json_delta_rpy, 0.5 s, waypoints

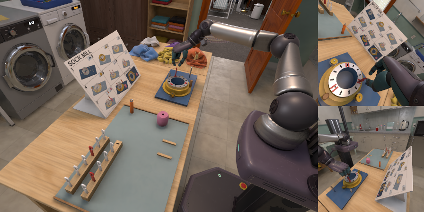R 543 -340 146, 4 2 -100, 88 47 5, 5, tips 15 34 124, 15 61 125, 6 46 66, -10 40 58, -22 41 52. Base. Camera 286 516 624, 28 -69 -67, -90 -43 7

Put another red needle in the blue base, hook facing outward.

{"arm": {"position": {"x": 13.1, "y": 111.1, "z": 45.7}, "rotation": {"roll": -0.5, "pitch": 0.2, "yaw": 7.8}, "thumb": {"thumb_x": 0.1, "thumb_y": -1.2, "thumb_z": -0.1}, "index": {"index_x": 0.0, "index_y": 0.0, "index_z": 0.2}, "middle": {"middle_x": 0.1, "middle_y": -2.2, "middle_z": 7.4}, "ring": {"ring_x": 0.0, "ring_y": 0.0, "ring_z": 5.2}, "little": {"little_x": 1.2, "little_y": -2.4, "little_z": 6.7}}}
